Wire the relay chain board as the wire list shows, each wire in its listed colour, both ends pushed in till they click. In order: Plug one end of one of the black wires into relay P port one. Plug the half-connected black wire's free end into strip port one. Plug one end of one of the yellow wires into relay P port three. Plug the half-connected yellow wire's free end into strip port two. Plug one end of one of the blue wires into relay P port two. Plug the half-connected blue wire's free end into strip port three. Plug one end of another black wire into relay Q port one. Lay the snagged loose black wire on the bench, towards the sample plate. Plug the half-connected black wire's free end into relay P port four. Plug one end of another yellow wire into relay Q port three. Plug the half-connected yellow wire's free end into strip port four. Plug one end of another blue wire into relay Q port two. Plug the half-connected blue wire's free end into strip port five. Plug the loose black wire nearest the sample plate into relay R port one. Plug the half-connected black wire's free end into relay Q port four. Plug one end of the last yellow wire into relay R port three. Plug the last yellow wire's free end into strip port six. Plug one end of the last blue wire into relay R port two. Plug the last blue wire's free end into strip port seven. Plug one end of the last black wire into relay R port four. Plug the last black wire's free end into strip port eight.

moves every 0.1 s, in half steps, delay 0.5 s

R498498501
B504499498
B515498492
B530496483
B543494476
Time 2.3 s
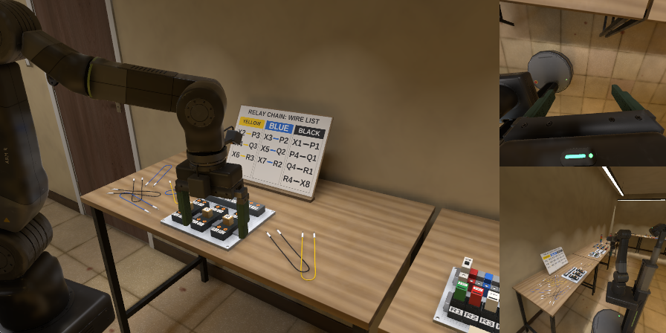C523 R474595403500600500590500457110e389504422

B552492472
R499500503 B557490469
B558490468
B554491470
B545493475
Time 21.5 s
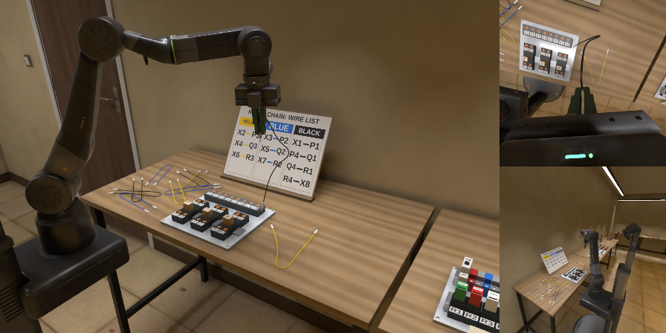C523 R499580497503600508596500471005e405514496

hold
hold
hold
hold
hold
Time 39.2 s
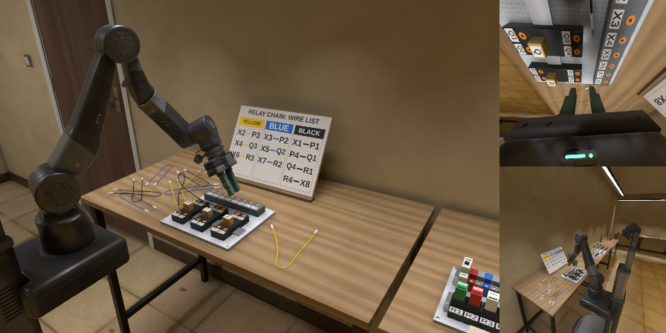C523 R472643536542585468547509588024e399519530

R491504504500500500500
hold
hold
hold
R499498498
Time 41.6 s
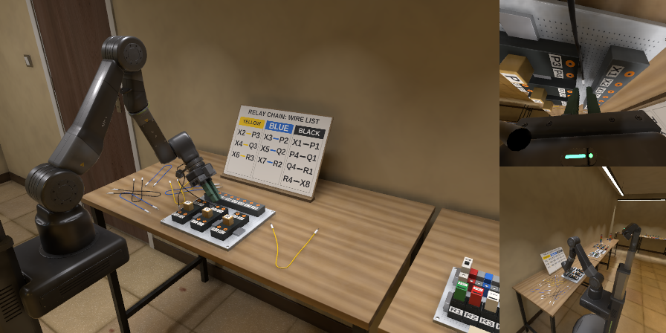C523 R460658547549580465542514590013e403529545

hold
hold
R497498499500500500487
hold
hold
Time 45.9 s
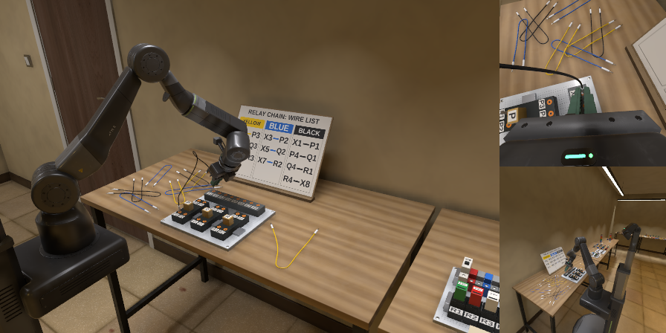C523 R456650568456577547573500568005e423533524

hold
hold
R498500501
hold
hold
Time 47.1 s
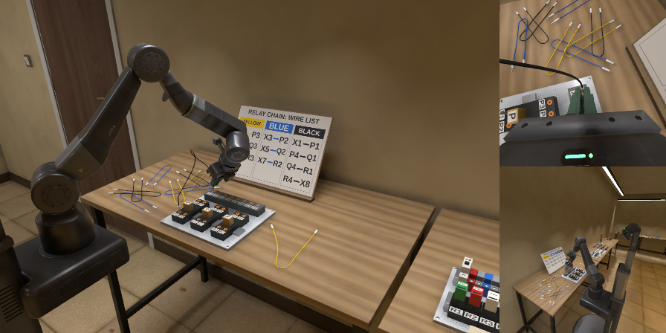C523 R456650568456577547573500568005e423533525

hold
hold
R497508499
R497514499
R497518499
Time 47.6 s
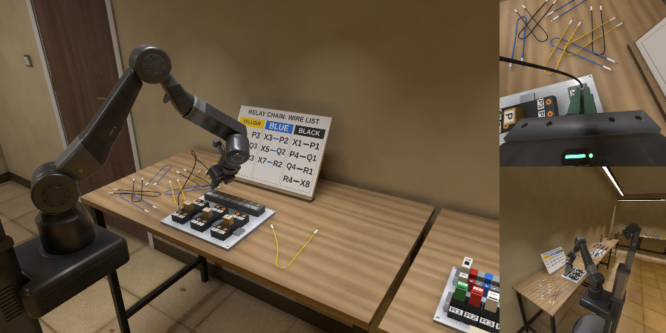C523 R455652568456577547573500568005e424534525

R497520499
R497520499
R497514499
hold
R496514500
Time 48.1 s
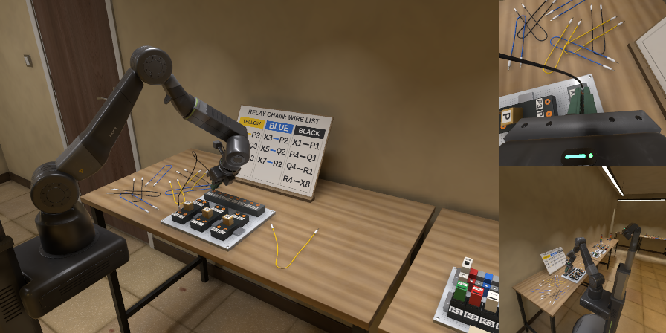C523 R456654568456576548573500568005e425535525

hold
hold
R496508500
R496504500
R496500500
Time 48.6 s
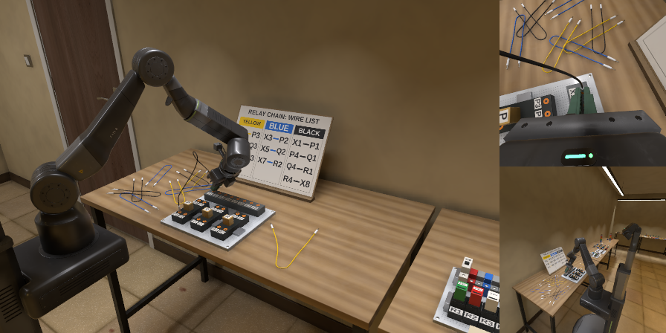C523 R456655568456576548573500568005e426536525

R496496500
hold
hold
R497498499500500500510
R497500499
hold
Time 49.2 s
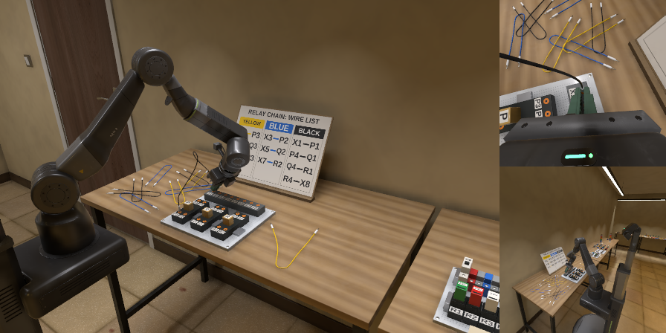C523 R456655568456577547573500568005e425535525

hold
hold
R506478493503502496500
R513454485504506494500
R525436477502518495500
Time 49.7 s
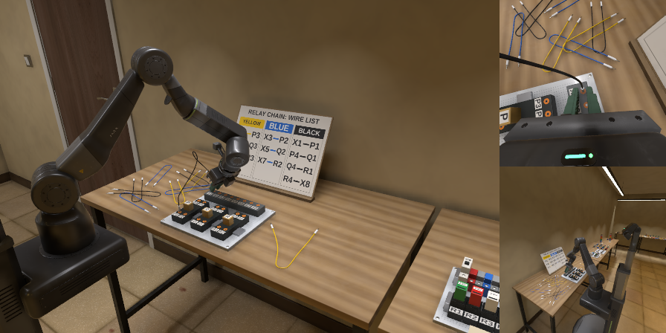C523 R456655568457577547573500568015e425535526

R537432476498532501500
R544438477495546509500
R546450480493552514500
R546462480493554519500
R545470479493554523512
R543476475494554525500
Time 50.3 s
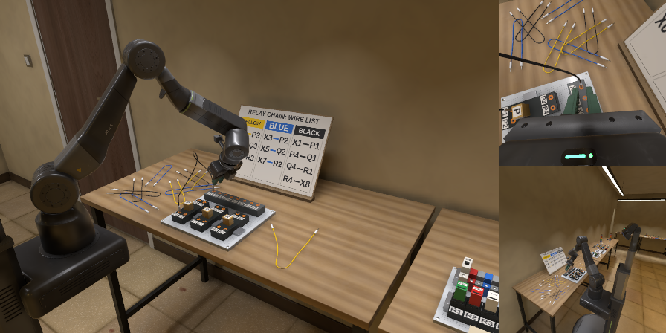C523 R461643563465577553582498557015e420528519

R540482472496552524500
R535488470497552526500
R532490469498552528500
R532492469498552529500
R530494470498550529500
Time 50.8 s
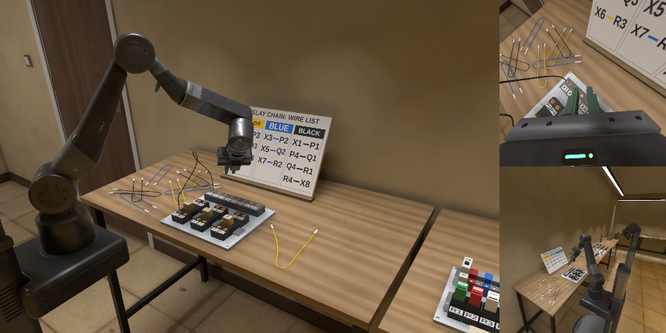C523 R474633558480576562598517510015e418524511

R527496469499550531500
R526498470501550530500
R527500469501548530500
R526500470502548532500
R526500470503548534500
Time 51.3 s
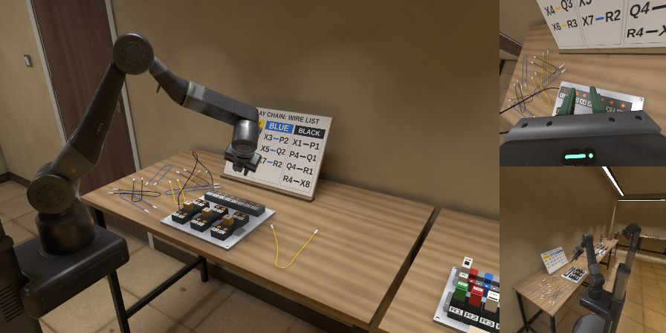C523 R484631549491574567583542464027e419524505

R525500468505548533500
R527500469506548532500
R527498469506548532500
R527498469506548532500
R527498469506548532500
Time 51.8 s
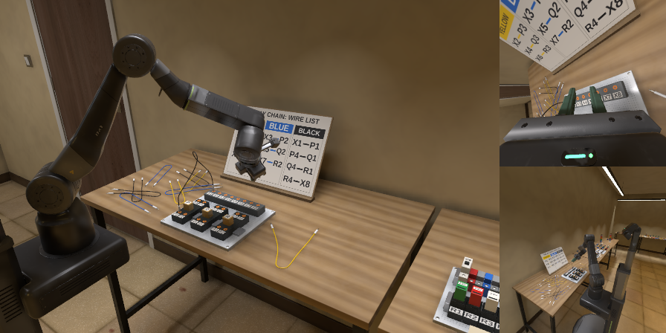C523 R492631541501572570543563435027e422525500

R528500471509548533500
R530500470511548532500
R531500468511546532500
R533498467514546533500
R533500467514546533500
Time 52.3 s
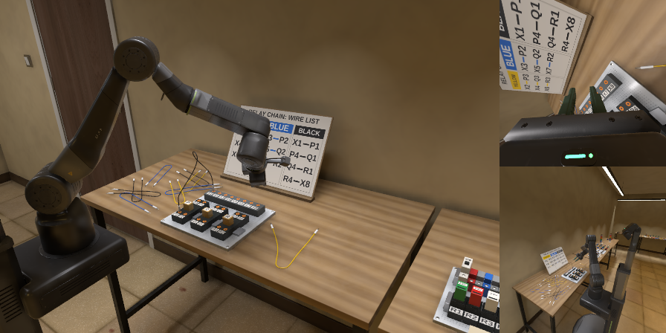C523 R500631533511569571490572432027e424527495

R534500464514546533500
R535500466515546533500
R535504466517546532500
R536506463517546532500
R537510461518546533500
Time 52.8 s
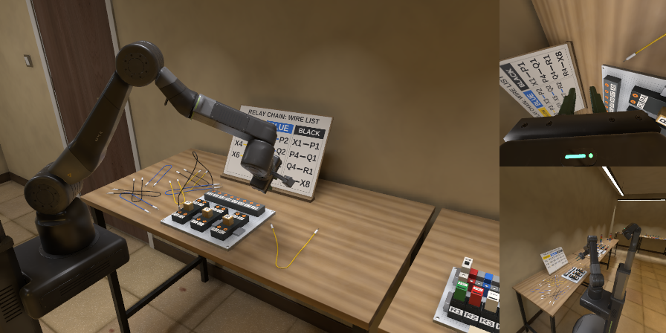C523 R509632524521566572441568455027e427529490

R538516460520544533500
R539520461520544533500
R538526460521544534500
R537532461523542534500
R537544461523542534500
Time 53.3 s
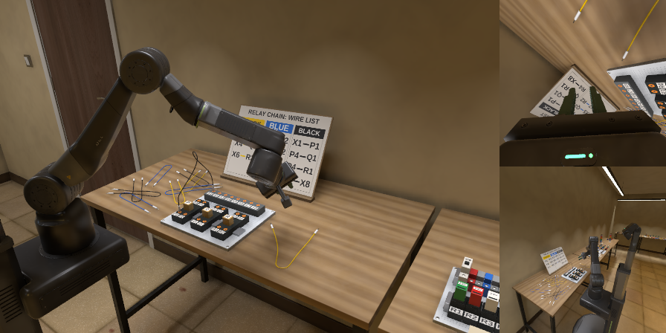C523 R520633514532563571412548497027e431533485

R533552462522540532500
R527552469516528524500
R519546475508514512500
R509528487502506504500
hold
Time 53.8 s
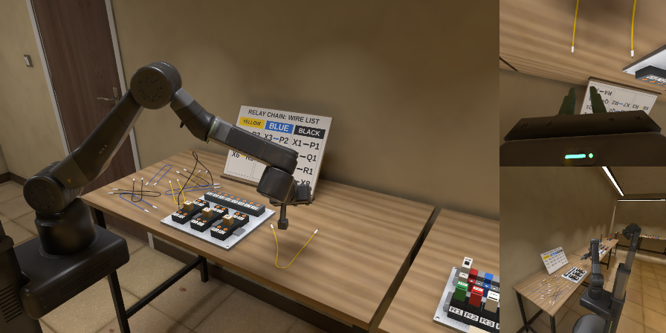C523 R531642503540561569409514540027e439543479

hold
hold
R507516514500500500492
R515534531498500501500
R517544536
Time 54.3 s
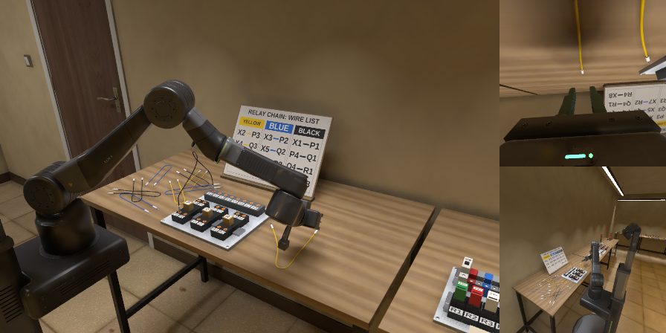C523 R536652498542560568415500553027e445551476

R515540531498500501500
R509534520
R502526510
R499516503
R498510501
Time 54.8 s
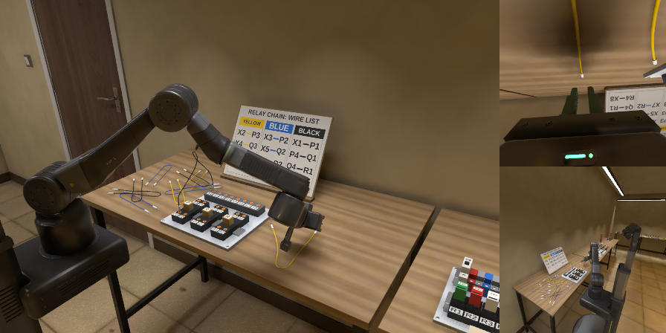C523 R538658503542561567415500553019e448556479

hold
hold
R497500499498500501482
hold
hold
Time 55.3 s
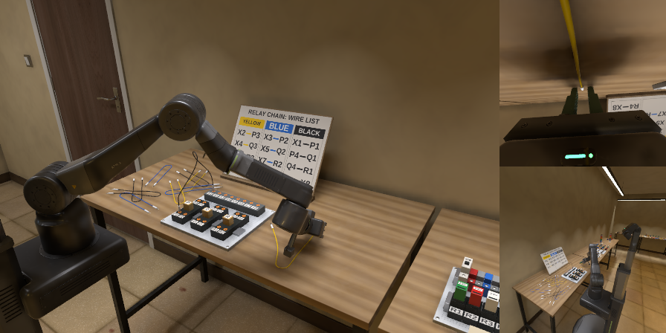C523 R540665506542561567415500553019e451561481

hold
hold
hold
R498498501
R498492501
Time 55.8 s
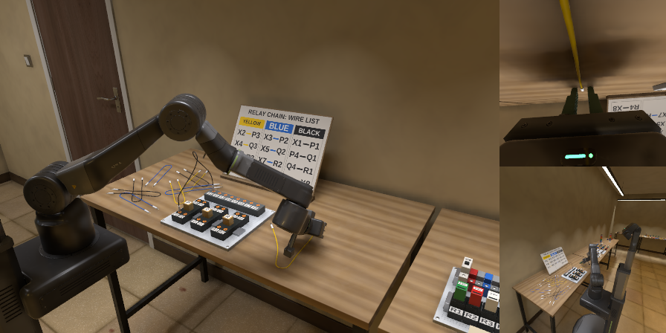C523 R540665506542562567415500553019e451561481

R498482501
R496470500
R496464500
R497474499
hold
hold
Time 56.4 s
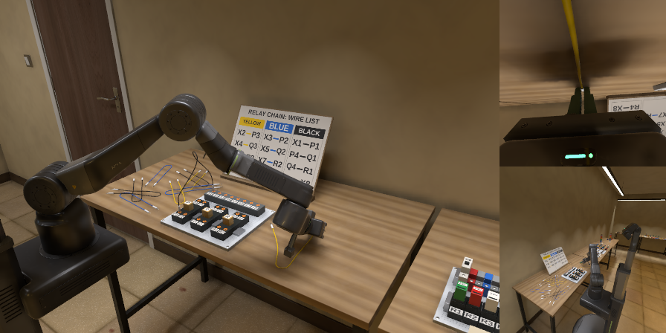C523 R540665506541562566415500553005e450560481

hold
R490472498500498496500
R480442496496494491500
R473424495487482482500
R471424496477468471500
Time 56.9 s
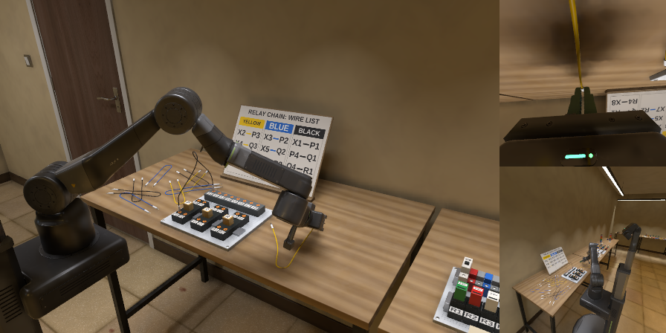C523 R540659506541562566415500553005e449557481

R471428496471460467500
R472432498470458465500
R475438499472458465500
R476442496473458466500
R476446496471458467500
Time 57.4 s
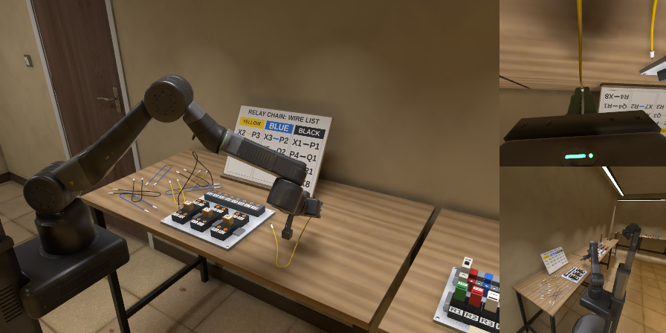C523 R535645505541563566410516541005e442546481

R476448496471458467500
R476450496471458467500
R475450494472456469500
R472452493472456469500
R472454491472456469500
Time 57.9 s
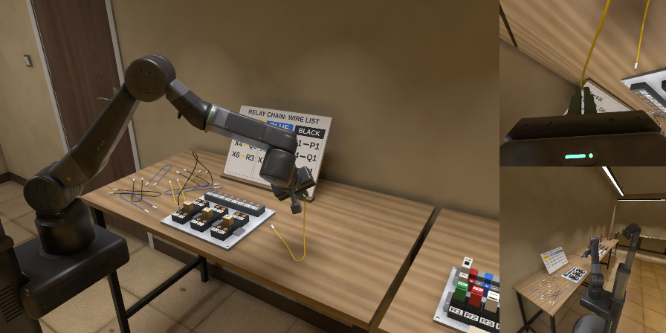C523 R529629504537568564414551496005e432534483

R472456491473456471500
R471456490473454471500
R468458489474454473500
R465460488472454473500
R465460488472454473500
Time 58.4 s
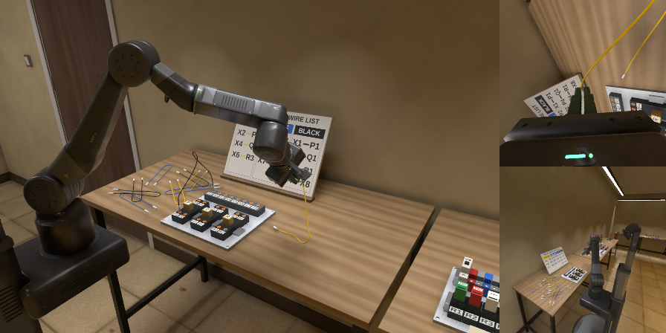C523 R522616502533574559444565450005e423526485

R464460488472452473500
R463462487473452475500
R460464486474452477500
R457464485474450477500
R455466484473450480500
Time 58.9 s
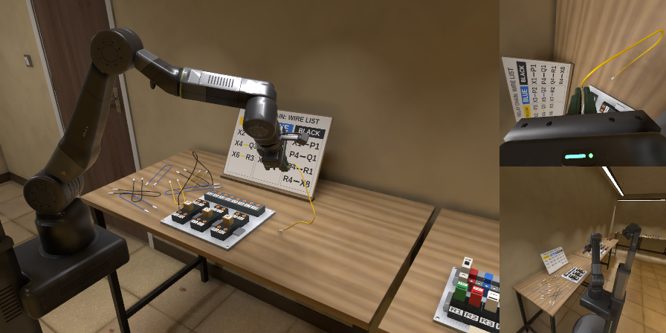C523 R514605499529580552490557419005e414519486

R452466483473450480500
R451468481474448482500
R447468481474448483500
R444470480474448483500
R437476479474448488500
